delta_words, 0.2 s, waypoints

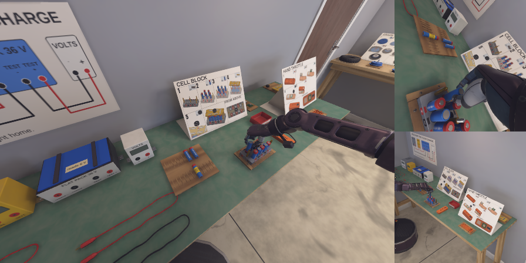R 232 441 375, -2 100 9, -91 -5 42, 6, tips 12 26 104, 13 52 106, 6 38 53, -8 35 47, -18 35 43. Base. Camera 527, 0 70 72, 100 0 0

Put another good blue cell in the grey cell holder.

R down 3 close 6t501510497i501490497m500500501r500500500l500500501 B500500500
